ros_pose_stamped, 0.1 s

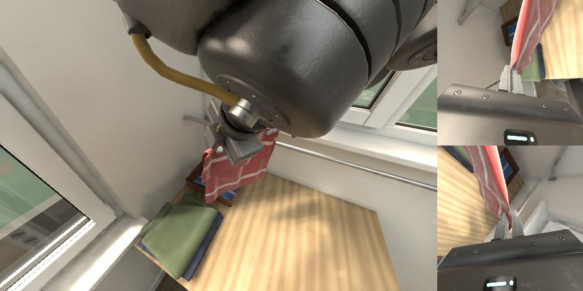R 484 -120 529, 49 24 -84, 70 46 54, 8. L 397 14 528, 50 24 -83, -70 -46 -55, 2. Base. Head 3 39. Camera 136 4 745, 78 4 -63, 5 -100 0
right_pose: {position: {x: 0.4844, y: -0.1196, z: 0.5286}, orientation: {x: 0.466, y: 0.838, z: 0.232, w: 0.164}}
right_gripper: {position: 0.0083}
left_pose: {position: {x: 0.3973, y: 0.0139, z: 0.5280}, orientation: {x: -0.837, y: 0.465, z: -0.165, w: 0.236}}
left_gripper: {position: 0.0023}
base: {forward: 0.0000, left: 0.0000, turn_left: 0.000}
head: {pan: 0.051, tilt: 0.680}

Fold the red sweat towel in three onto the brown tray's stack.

right_pose: {position: {x: 0.4845, y: -0.1195, z: 0.5286}, orientation: {x: 0.466, y: 0.838, z: 0.232, w: 0.164}}
right_gripper: {position: 0.0057}
left_pose: {position: {x: 0.3974, y: 0.0141, z: 0.5280}, orientation: {x: -0.838, y: 0.464, z: -0.165, w: 0.236}}
left_gripper: {position: 0.0000}
